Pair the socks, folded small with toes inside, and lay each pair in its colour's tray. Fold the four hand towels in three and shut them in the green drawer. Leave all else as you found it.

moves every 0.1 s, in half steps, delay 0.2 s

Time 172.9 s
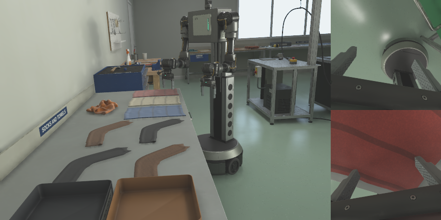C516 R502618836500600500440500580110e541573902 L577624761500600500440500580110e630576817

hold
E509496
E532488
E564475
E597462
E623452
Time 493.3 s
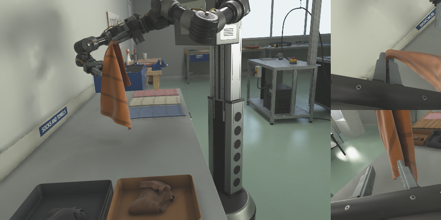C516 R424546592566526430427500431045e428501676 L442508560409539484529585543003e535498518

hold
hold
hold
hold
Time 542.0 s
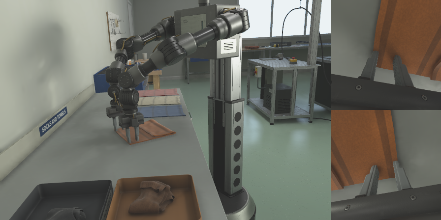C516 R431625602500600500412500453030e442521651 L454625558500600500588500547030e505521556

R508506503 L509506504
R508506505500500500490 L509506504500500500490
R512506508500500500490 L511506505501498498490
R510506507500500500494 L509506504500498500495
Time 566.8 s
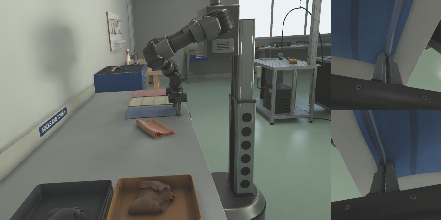C516 R510625709500600500400500497004e482526756 L514625659500600500600500502005e483529613

R482474500 L478470500500500496500
R480476500500498496500 L476474500
R476478500500500494500 L474478500500500494500
R474480500500500492500 L472478500500500492500
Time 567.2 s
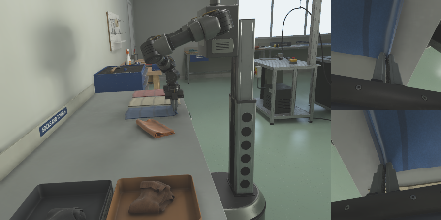C516 R506620709502600500400502498004e480521756 L509619659502600500600498502005e481524611

R474480500500500492500 L470480500500500492500
R472480500500500492500 L468480500500500492500
R470482500500500492500 L468482500500500492500
R470486500500500492500 L468484500500500492500
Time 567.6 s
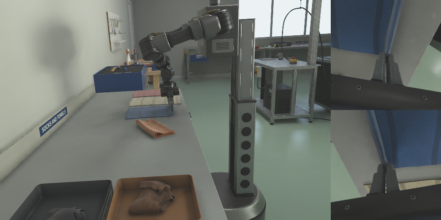C516 R501615709506600500400506498004e479516758 L503614659507600500600493502005e479519608

R470490500500500492500 L466488500500500492500
R468494500500500492500 L466492498500500492500
R466498500500500492500 L466500498500500492500
R466504500502500490500e496492492 L466506500500500490500
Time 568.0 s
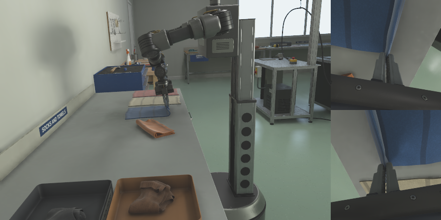C516 R495612709512599500401512498004e478512760 L496611659512599500599488502005e478515606

R466510500502500490500e496496488 L466512500500500490500
R468514500500500490500e496502484 L468516500500500490500
R468516500500500490500 L468518498500500490500
R470518500500500490500 L470520498500500490500
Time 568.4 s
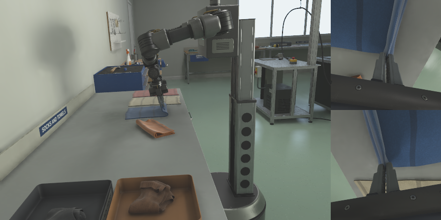C516 R488613709518598501402518498004e478510758 L489612659519598500598481502005e478515606

R472518500500500490500 L472520500500500492500
R476518500500500492500 L476520500500500494500
R476518500500500494500 L476522500500500494500
R478522500500500496500 L478524500500500494500
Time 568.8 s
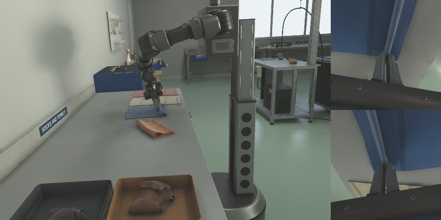C516 R482616708525597501403525498004e477512755 L483616659526597500597474502005e478517608

R480524500500500494500 L480526500500500494500
R482522500 L484524498500500496500
R488514500500500496500 L490516500
L496506500500500498500
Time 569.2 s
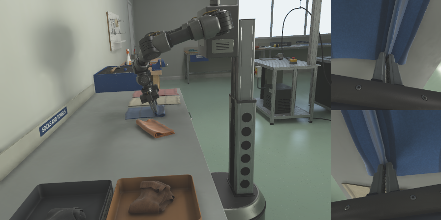C516 R477621708529596501404529498004e477515751 L479620659530595500595470502005e479520613

hold
hold
hold
hold
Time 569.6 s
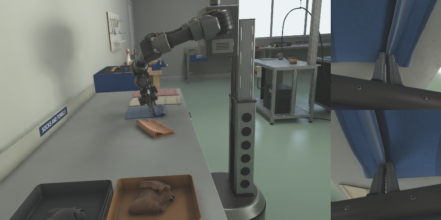C516 R476622708531595501405531498004e477516749 L477622659531595500595469502005e480521615

R500500498500500502510 L498500498500500502510
R500498498500500502509 L498498498500498504509e496490496
R498496498500500504500 L498496498500498504500
R498494500500500504506 L496492498500500504505
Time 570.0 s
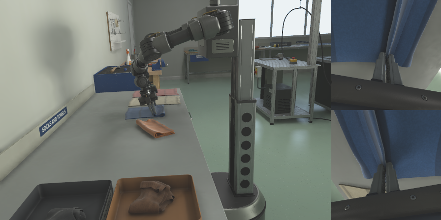C516 R476622708530595501405530498009e477516749 L477622659531595500595469502012e480521614

R496492500 L494490500500500504500
R492490500500500504512 L492488500500500504509
R480482498500500508500 L480482500500500508500
R466476498500500512505 L466476500500500512506
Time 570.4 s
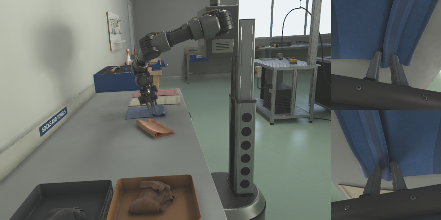C516 R475621708528596501404528498020e477515750 L476621658528596500596472502020e479519613

R452474497500500514500 L450474499500500514500
R440478499500500514503 L442478497500500514503
R436486497500500514500 L436486497500500514500
R436496497500500514503e494488480 L436496497500500514503
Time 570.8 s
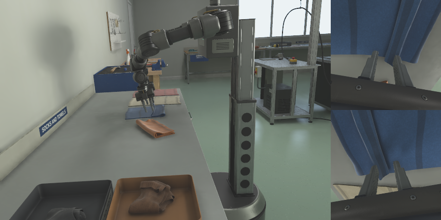C516 R467616708520598501402520498034e477512751 L468616658520598500598480502034e478515612

R436502495500500514500 L436502497500500514500
R436502497500500514504 L436504497500500514504
R440504495500500514500 L438504497500500514500
R444506497500500512500 L444506497500500514500
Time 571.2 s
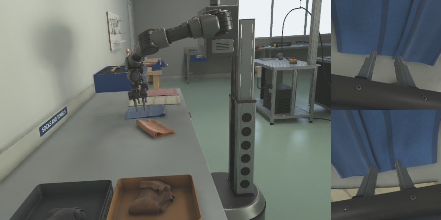C516 R454616707510599500401510498041e476509747 L455615658511599500599489502041e478513615

R452512497500500510500 L452512497500500512500
R460518497500500508500 L460520499500500508500
R466528500500500506500 L466528500500500506500
R472532500500500506500 L470530500
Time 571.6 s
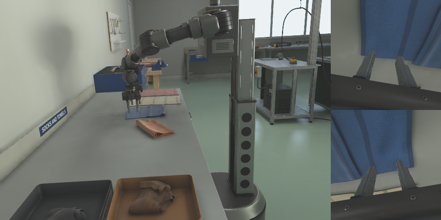C516 R443617707503600500400503498040e476511743 L444617657502600500600498502040e478514619

R482522500 L484520500500500504500
R494508500
L500500500
hold
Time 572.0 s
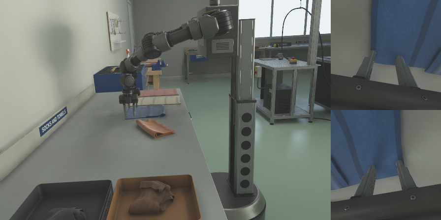C516 R438622706500600500400500498040e477515738 L439622657500600500600500502040e481519625

hold
R494508502 L502510502
R488516504 L502518502500500498500
R492514502 L504516502
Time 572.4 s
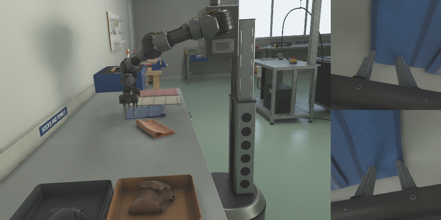C516 R438622706500600500400500498040e477515738 L439622657499600500600501502040e481519625

R496504500
hold
hold
L500500500
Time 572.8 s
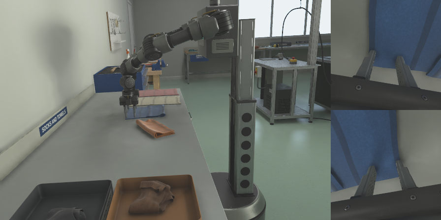C516 R437624707500600500400500498040e477518736 L440625658500600500600500502040e482521627

hold
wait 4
L500500502
hold
hold
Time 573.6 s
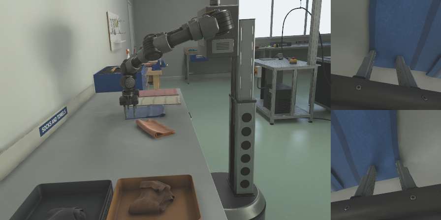C516 R437624707500600500400500498040e477518736 L440625658500600500600500502040e482521627

hold
R500502500 L500502500
R500506500 L500504500
R502508500 L502508500
R500508500 L502508500
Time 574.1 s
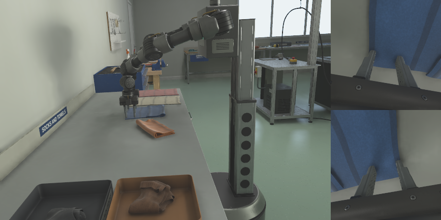C516 R437625707500600500400500498040e477518736 L440625658500600500600500502040e482522627

R500510500 L500508500
hold
hold
hold
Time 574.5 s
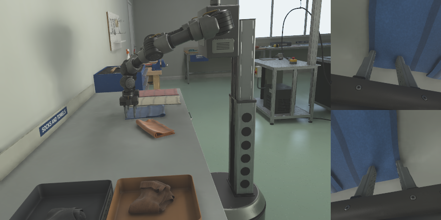C516 R437625707499600500400499498040e477519735 L440625658500600500600500502040e482522628

R502508500500500500492 L502508500500500500492
R506508500 L506508500
R510508500500500498490 L510508500500500500490
R510508500500500498492 L512508500500500498492
R512508500500500500490 L512508500500500498490
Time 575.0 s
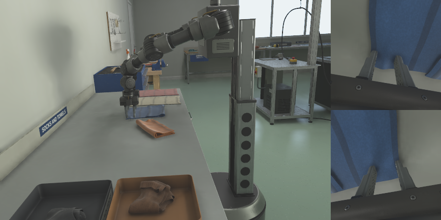C516 R437625707499600500400499498033e477518736 L440625658500600500600500502033e482522627

R512508502500500500492 L512508498500500498492
R512510502500500498490 L512508498500500500490
R514510502500500498492 L514508498500500500492
R512508502500500500495 L512508500500500498495
